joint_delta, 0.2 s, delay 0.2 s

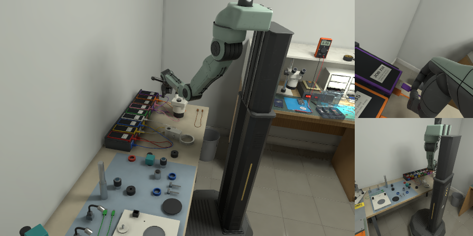R joints 66 31 61 -21 -62 50, 321 -658 822, 12 -1 -99, -32 -95 -3, 0, tips 22 46 129, 25 63 131, 8 54 78, -13 51 69. Torso joints 693. Base. Camera 406 1177 1745, -9 -85 -52, -100 7 6

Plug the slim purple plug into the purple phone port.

R495507487497504508500t500504498i501495498m500500499r500501499 B500500500
